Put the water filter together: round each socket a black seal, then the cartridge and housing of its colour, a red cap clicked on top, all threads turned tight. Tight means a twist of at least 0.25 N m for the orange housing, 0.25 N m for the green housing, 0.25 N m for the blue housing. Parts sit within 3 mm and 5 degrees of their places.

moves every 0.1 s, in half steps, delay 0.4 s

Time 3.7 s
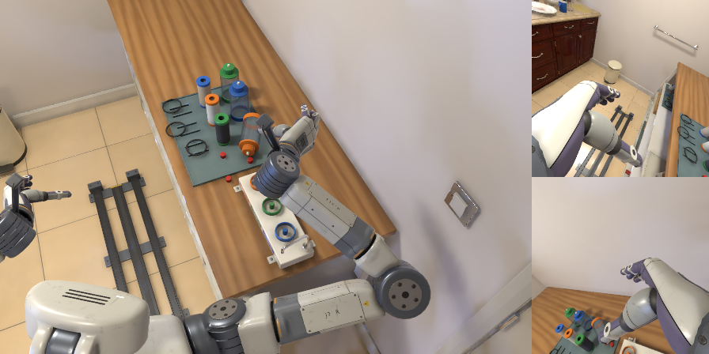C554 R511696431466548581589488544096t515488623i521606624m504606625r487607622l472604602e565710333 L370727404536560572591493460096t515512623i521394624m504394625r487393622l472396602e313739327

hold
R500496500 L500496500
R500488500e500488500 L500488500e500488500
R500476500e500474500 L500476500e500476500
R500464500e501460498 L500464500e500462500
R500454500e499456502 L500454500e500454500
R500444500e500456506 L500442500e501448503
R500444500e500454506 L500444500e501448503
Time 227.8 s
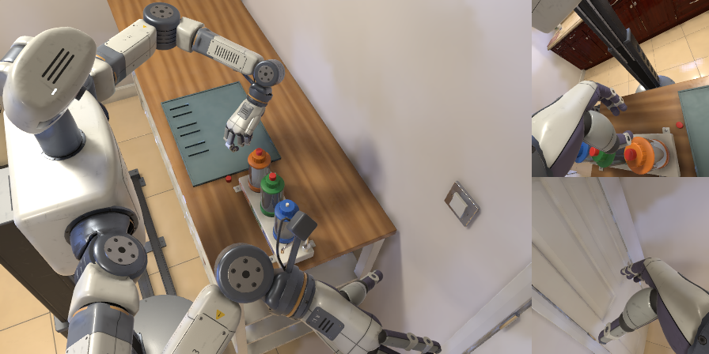C554 R545650300582548532542489410096t515488623i521606624m504606625r487607622l472604602e447663249 L479752466501600500569500572034t515478624i524429625m506429625r490460566l479461559e427690513

L499614504502504501500
L503616499
L501614498501502498500
L500612500501502498500e525548477
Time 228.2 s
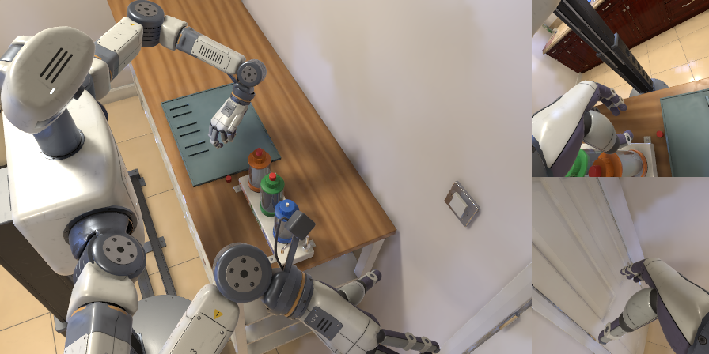C554 R545650300582548532542488410096t515488623i521606624m504606625r487607622l472604602e447664249 L471766474500600500571501571034t515478624i524429625m506429625r490460566l479461559e420694515

L500606500501504498500e525544475
L500588500
L500562500
L500528500
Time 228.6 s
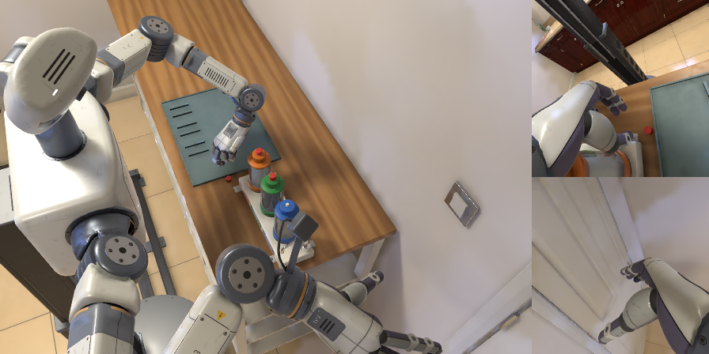C554 R545650300582548532542488410096t515488623i521606624m504606625r487607622l472604602e447664249 L471792474500600500572500569034t515478624i524429625m506429625r490460566l479461559e424705511

hold
hold
L499500502500500500500
hold
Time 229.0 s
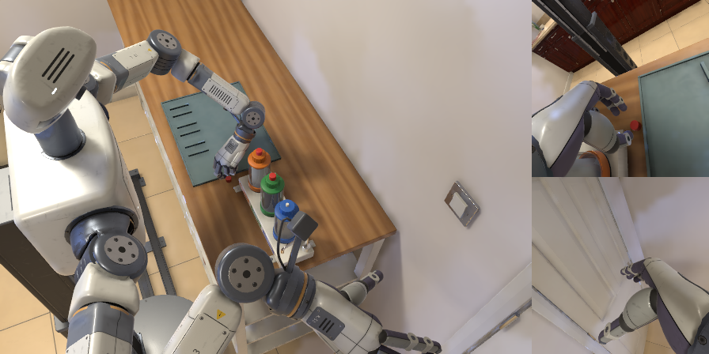C554 R545650300582548532542488410096t515488623i521606624m504606625r487607622l472604602e447663249 L471802474500600500573500568034t515478624i524429625m506429625r490460566l479461559e427711508

hold
L501516498500504500500
L500534500500508500500
L498540499
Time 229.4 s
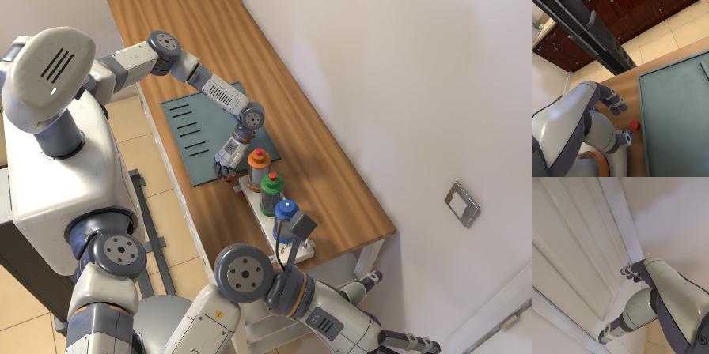C554 R545650300582548532542488410096t515488623i521606624m504606625r487607622l472604602e447663249 L471802474500600500573500568034t515478624i524429625m506429625r490460566l479461559e427711508

L500534500500504500500
L500528500
L500526500
L500518500
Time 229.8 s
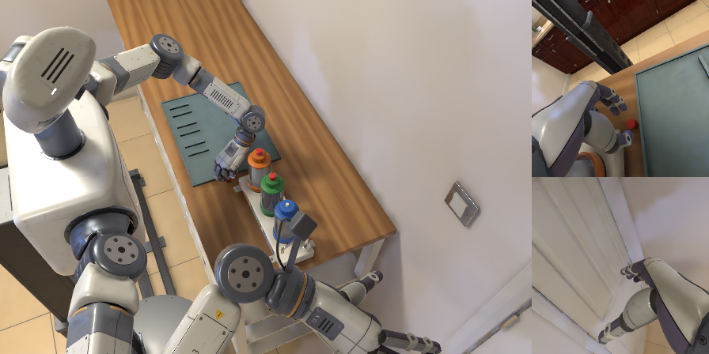C554 R545650300582548532542488410096t515488623i521606624m504606625r487607622l472604602e447663249 L471807474500600500575500566034t515478624i524429625m506429625r490460566l479461559e429714506

hold
hold
Lt500495500i500506500m500505500
Lt500489500i500512500m500511500
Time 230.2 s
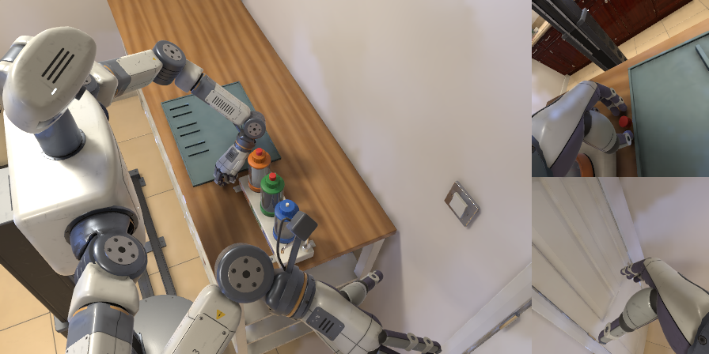C554 R545650300582548532542488410096t515488623i521606624m504606625r487607622l472604602e447663249 L471812474500600500576500565034t515478624i524429625m506429625r490460566l479461559e430717504

Lt500489500i500512500m500511500
Lt500491500i500506500m500505500
Lt500502500i500501500m500502500
Lt501498499i499503499m500501499
Lt501493497i499505498m500503498r500500497l500500498
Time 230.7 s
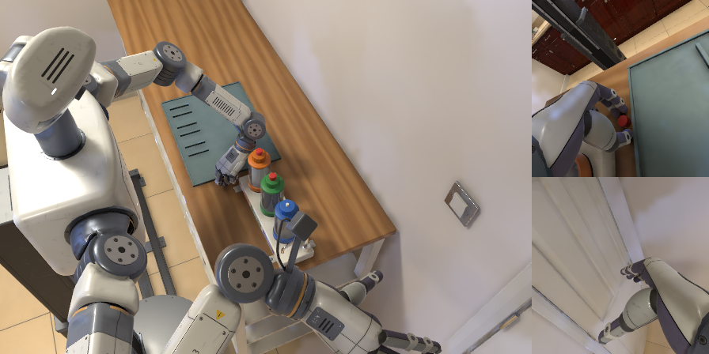C554 R545650300582548532542488410096t515488623i521606624m504606625r487607622l472604602e447663249 L471812474500600500576500565019t515471624i524437626m506436625r490460566l479461559e430717504

Lt502489497i499505498m500504498
Lt501490497r500500497l501500497
Li499506498m500504499r500500497
Lr500500497l501499498
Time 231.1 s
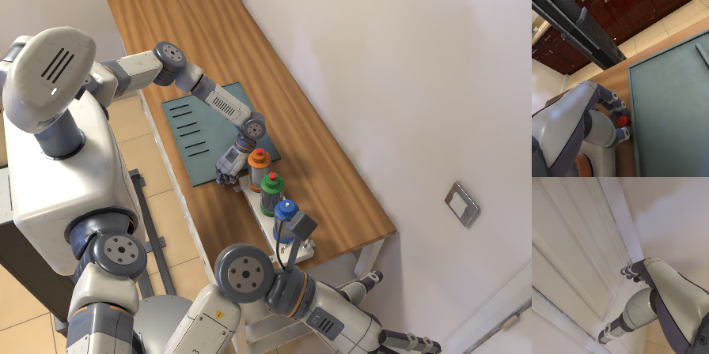C554 R545650300582548532542488410096t515488623i521606624m504606625r487607622l472604602e447663249 L471812474500600500576500565015t515469624i524440626m506439625r490460566l479461559e430717504

Lr500500497l500500498
Lr500500497l500500498
hold
L500488500r500499498l500499498
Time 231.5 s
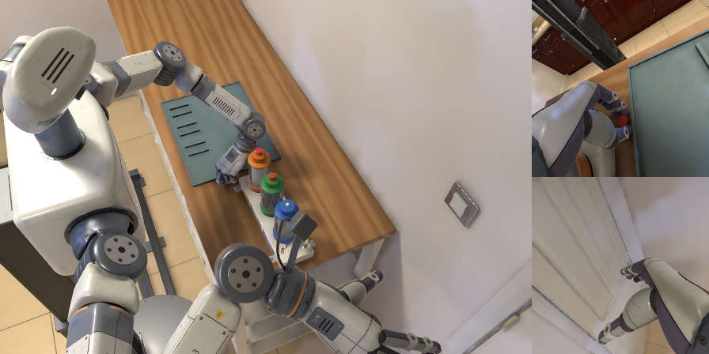C554 R545650300582548532542488410096t515488623i521606624m504606625r487607622l472604602e447663249 L471812474500600500576500565013t515468624i524440625m506440625r490460562l479460556e430717504

L500466500e498476514
L500438500500498500500
L500412500500496500500r500499499l500499498
L500394500500494500500
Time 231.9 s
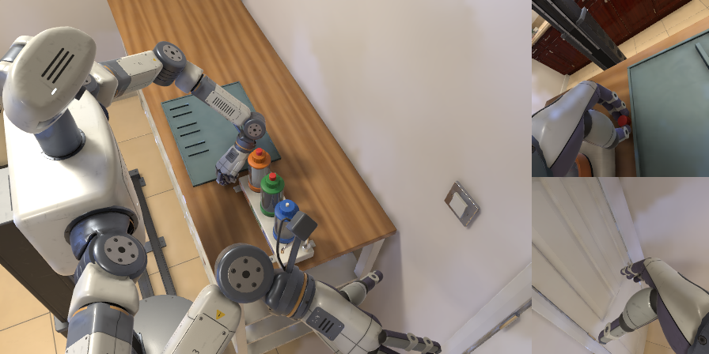C554 R545650300582548532542488410096t515488623i521606624m504606625r487607622l472604602e447663249 L471812474500600500576500565013t515468624i524440625m506440625r490460558l479460553e430717504

L500384500500492500500e472440533
L500382500499492502500r499499499
L502384501499492502500
L503384499499492502500
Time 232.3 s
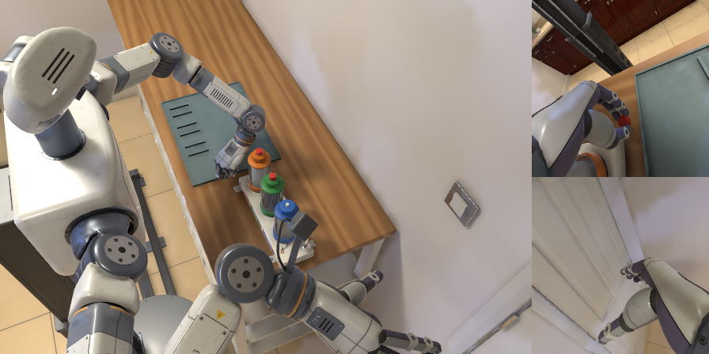C554 R545650300582548532542488410096t515488623i521606624m504606625r487607622l472604602e447663249 L471799474500600500575500566013t515468624i524440625m506440625r490459557l478459551e426708509

L503382499500492500500
L511390487500492500500e492454510
L528404465500490500500e517464499
L547430440499490502500e547476486
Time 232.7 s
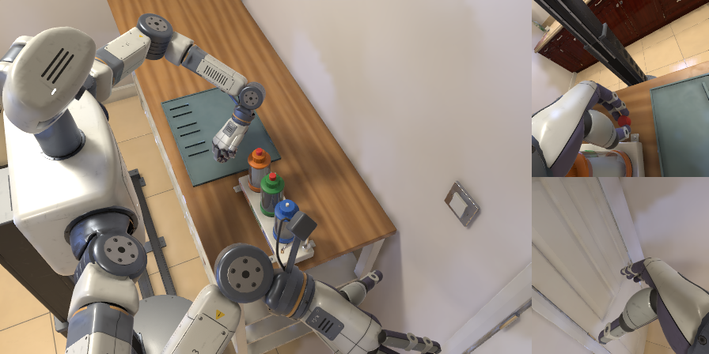C554 R545650300582548532542488410096t515488623i521606624m504606625r487607622l472604602e447663249 L471776474500600500571500570013t515468624i524440625m506440625r490458556l478458551e421698515

L564462422499490502500e570492473
L573488412499492502500e582502462
L576498409500492500500e587510453
L577500407500492500500e585508448
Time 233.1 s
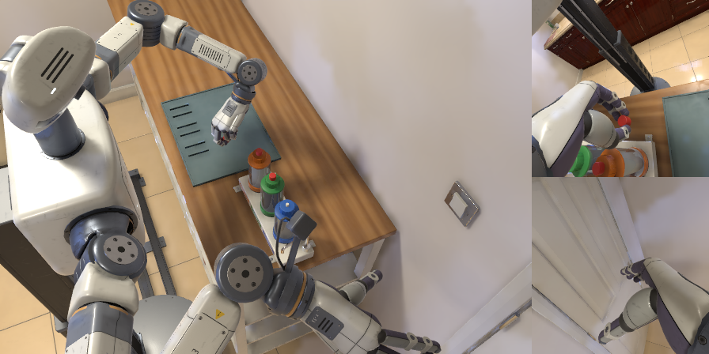C554 R544650300582548532542488410096t515488623i521606624m504606625r487607622l472604602e447663249 L476754468500600500566500575013t515468624i524440625m506440625r490458556l478458551e423690515

L574500409501490498500
L574504409501492498500
L574510409499492497500
L574518411498492499500e571512426
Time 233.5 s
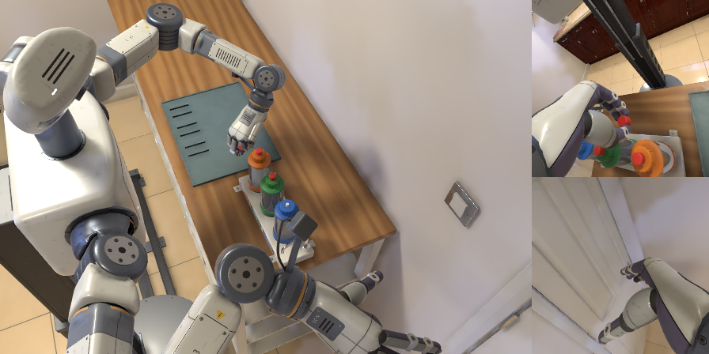C554 R545650300582548532542488410096t515488623i521606624m504606625r487607622l472604602e447664249 L490752450499600500562500579013t515468624i524440625m506440625r490458556l478458551e440691506

L571526412500492500500e566512421
L567528419501492498500e557514422
L554528431501494498500e544518430
L538518454
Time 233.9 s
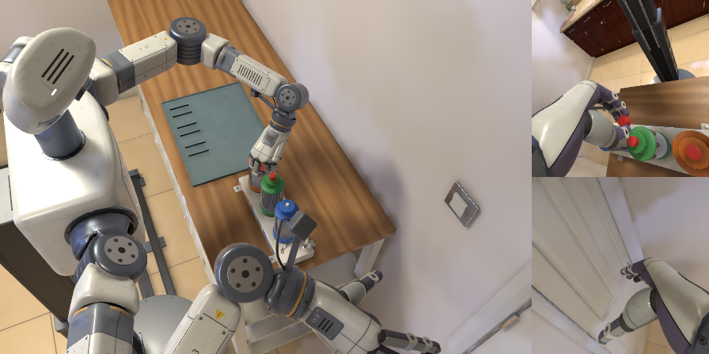C554 R545650300582548532542488410096t515488623i521606624m504606625r487607622l472604602e447664249 L503753434500600500558500582013t515468624i524440625m506440625r490458556l478458551e455694493

L518510478500498500500
hold
hold
hold
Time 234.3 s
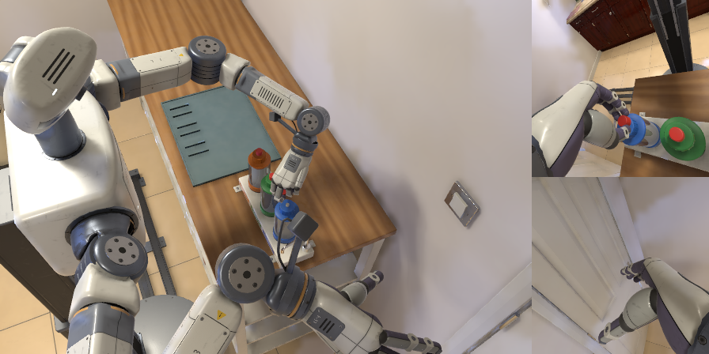C554 R545650300582548532542488410096t515488623i521606624m504606625r487607622l472604602e447663249 L515759419499600500554500584013t515468624i524440625m506440625r490458556l478458551e465697478

L499510502499500497500
L499522502
L497528501
L499524502
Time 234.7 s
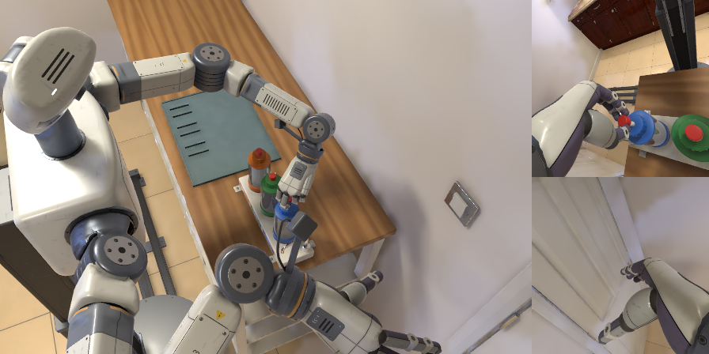C554 R545650300582548532542488410096t515488623i521606624m504606625r487607622l472604602e447663249 L517759418499600500553500585013t515468624i524440625m506440625r490458556l478458551e465697477

hold
L500506500
hold
hold
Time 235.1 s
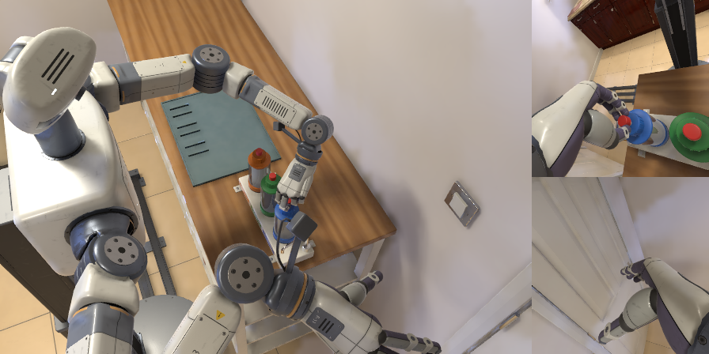C554 R545650300582548532542488410096t515488623i521606624m504606625r487607622l472604602e447663249 L516763418500600500553500585013t515468624i524440625m506440625r490458556l478458551e465700477

Lt500495499i500503499m500502499
Lt500499500i500499500m500500501
Lt500502500i500498500m500498500
Lt500504500i500496500m500496500
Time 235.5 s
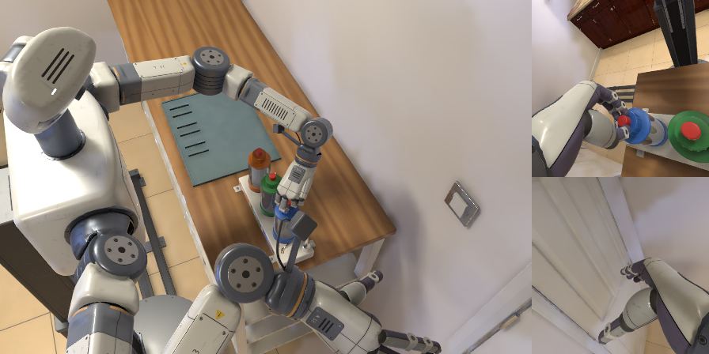C554 R545650300582548532542488410096t515488623i521606624m504606625r487607622l472604602e447663249 L516764418500600500553500585013t515468624i524440625m506440625r490458556l478458551e465700477

Lt500508500i500491500m500492500r500501502l500501501
Lm500492500r501503503l501502505
Lt501504500m500495500r500501506l500501504
Lr500500504l501502504
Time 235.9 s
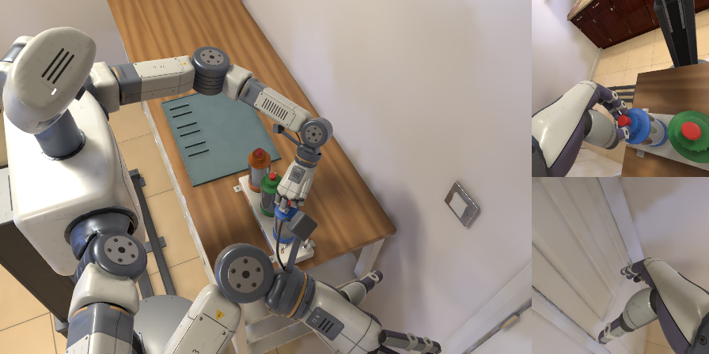C554 R545650300582548532542488410096t515488623i521606624m504606625r487607622l472604602e447663249 L516764418500600500553500585016t514469624i524438625m506438625r490458556l478458551e465700477

Lr500501503l500501504
Lr500500502l501501504
Lr500500502
Lr500500502
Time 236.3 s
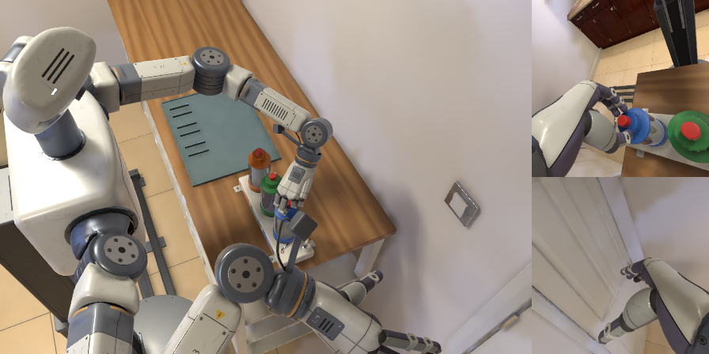C554 R545650300582548532542488410096t515488623i521606624m504606625r487607622l472604602e447663249 L516764418500600500553500585031t515476624i524430625m506430625r490460561l478460555e465700477

Lr500500502
L500496500
L500478500
L500462500
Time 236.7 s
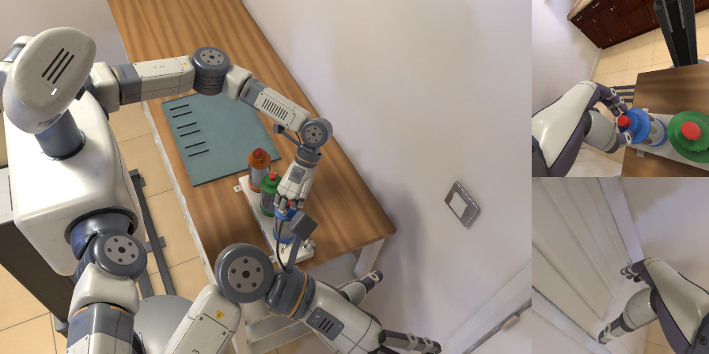C554 R545650300582548532542488410096t515488623i521606624m504606625r487607622l472604602e447663249 L516764418500600500553500585032t515476624i524430625m506430625r490460565l479461559e465700477

L500468500
L500484500
hold
hold
hold
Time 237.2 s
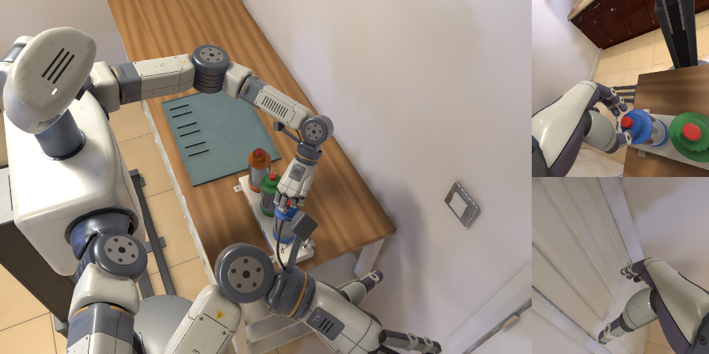C554 R545650300582548532542488410096t515488623i521606624m504606625r487607622l472604602e447663249 L516759418501600500553500585032t515476624i524430625m506430625r490460565l479461559e465698478

Lt504498501i500496501m500499500
Lt527486498i501481501m500486504r500501505l500500502
Lt547466486i502452491m500461503r498491534l500500513
Lt546448469i502442479m499433487r494450554l492479540
Lt520441458i501455475m498438476r492406531l482436536
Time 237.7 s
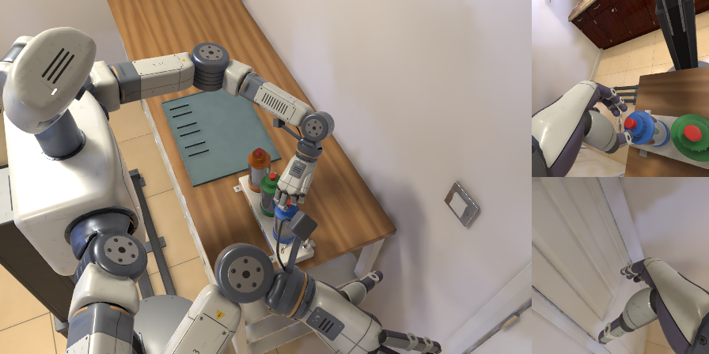C554 R545650300582548532542488410096t515488623i521606624m504606625r487607622l472604602e447663249 L516759418500600500553500585032t515476624i524430625m506430625r490460565l479461559e465698478

Lt494452464i500476482m498461476r494407494l478423512
Lt485472479i500489490r499446477l488445489
Lt491491495i499499500m500497497l498485492
Lt497506505i493522518m499520514r501505504l501497497
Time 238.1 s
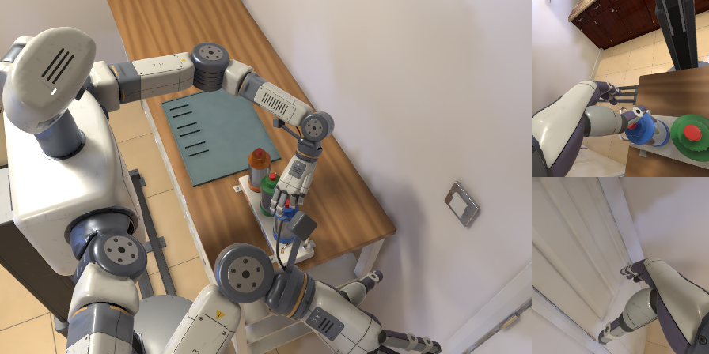C554 R545650300582548532542488410096t515488623i521606624m504606625r487607622l472604602e447663249 L516759418500600500553500585046t569435603i526374613m506373623r486432616l476452591e465698478

Lt495521512i490555529m499568520r502549521l503518509
Lt485534511i493578521m501598487r505591501l511557504
Lt472542502i498564507m503577457r507587461l516570480
Lt471538493i500535498m502535453r506548451l513550459
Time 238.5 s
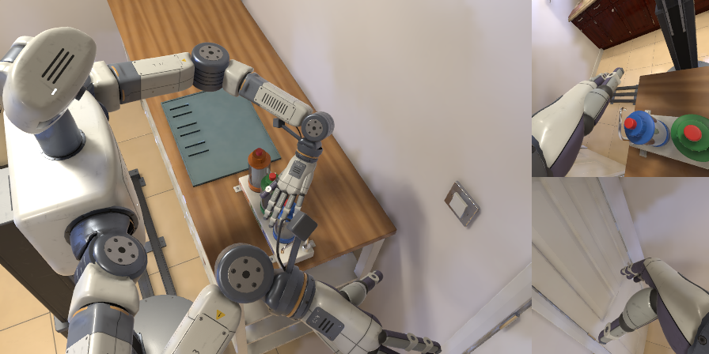C554 R545650300582548532542488410096t515488623i521606624m504606625r487607622l472604602e447663249 L516759418500600500553500585028t558398576i526360602m504350605r483357600l459386593e465698478

Lt480524495l509517465
Lt492509497l503503487
Lt498503499i500503499r500500494l501500495
L500500500500494500500t498502498i501506498
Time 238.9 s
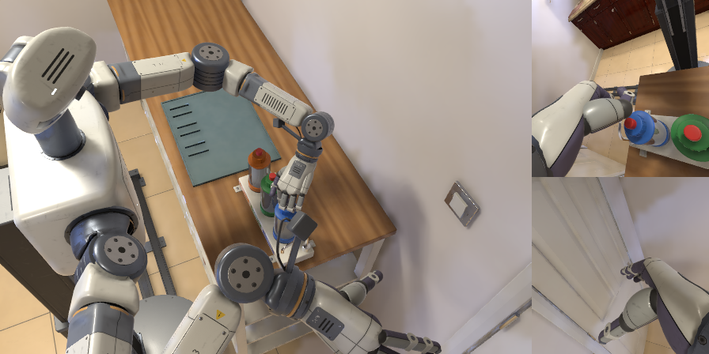C554 R545650300582548532542488410096t515488623i521606624m504606625r487607622l472604602e447663249 L516759418500600500553500585000t537438587i517441627m505453588r489457587l471454586e465698478

L499500502497484501500e491496516
L499498502496474501500l500500499
L499498502496466501500i500502500
L499498502495460503500
